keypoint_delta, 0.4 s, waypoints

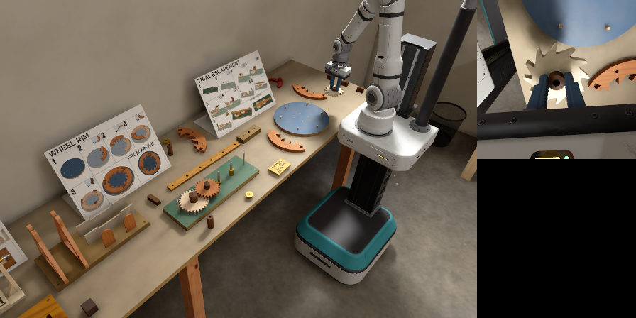R 480 984 1611, 1 100 0, -74 0 67, 23. Base. Camera 1113, 0 67 74, 100 0 0

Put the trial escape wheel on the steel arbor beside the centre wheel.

R381496407484501517511500478 B500500500
